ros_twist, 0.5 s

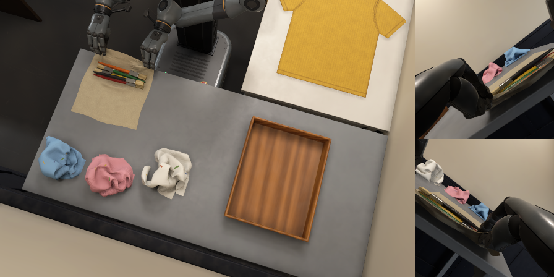R 350 -226 43, 65 6 -76, 75 7 65, 0, tips 15 39 123, 24 49 124, 6 50 126, -13 48 121. L 352 -40 47, 66 -5 -75, -75 6 -66, 0, tips 15 -33 122, 23 -43 122, 6 -46 124, -13 -48 121. Base. Camera 783 347 1165, -19 -6 -98, -30 95 0

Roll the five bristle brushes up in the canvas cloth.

right_twist: {linear: {x: 0.029, y: 0.001, z: 0.032}, angular: {x: -0.04, y: 0.33, z: 0.00}}
right_gripper: {position: 0.000}
right_thumb: {thumb_x: 0.000, thumb_y: 0.000, thumb_z: 0.000}
right_index: {index_x: 0.000, index_y: 0.000, index_z: 0.000}
right_middle: {middle_x: 0.000, middle_y: 0.000, middle_z: 0.000}
right_ring: {ring_x: 0.000, ring_y: 0.000, ring_z: 0.000}
left_twist: {linear: {x: 0.028, y: -0.002, z: 0.029}, angular: {x: 0.03, y: 0.35, z: 0.00}}
left_gripper: {position: 0.000}
left_thumb: {thumb_x: 0.000, thumb_y: 0.000, thumb_z: 0.000}
left_index: {index_x: 0.000, index_y: 0.000, index_z: 0.000}
left_middle: {middle_x: 0.000, middle_y: 0.000, middle_z: 0.000}
left_ring: {ring_x: 0.000, ring_y: 0.000, ring_z: 0.000}
cmd_vel: {linear: {x: 0.000, y: 0.000}, angular: {z: 0.000}}
